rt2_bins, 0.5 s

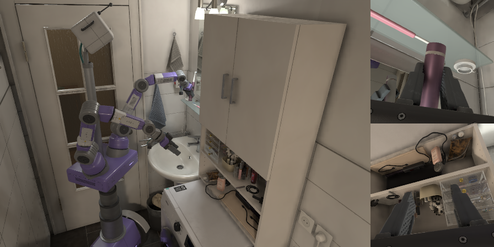R 517 9 377, 59 39 -71, -55 83 0, 56. L 353 694 471, 19 57 -80, -96 28 -3, 28. Camera 1013 -1198 1163, -31 85 -43, 93 36 2

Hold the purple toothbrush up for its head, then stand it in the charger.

0 128 128 128 128 128 128 102 127 153 135 140 131 143 254
